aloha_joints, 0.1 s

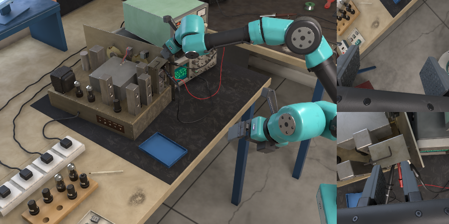R joints 12 31 76 -49 38 -134, 751 -575 284, 53 -35 -78, -56 -83 0, 26. L joints -44 4 120 -29 31 156, 462 6 396, 51 -43 -75, -86 -21 -47, 94. Camera 560 804 1161, 11 -75 -65, -99 -12 -2
[-0.769, 0.066, 2.091, -0.510, 0.540, 2.721, 1.00, 0.215, 0.538, 1.319, -0.861, 0.667, -2.345, 0.28]

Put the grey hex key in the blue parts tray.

[-0.769, 0.066, 2.090, -0.507, 0.540, 2.719, 1.00, 0.216, 0.561, 1.287, -0.862, 0.671, -2.351, 0.28]
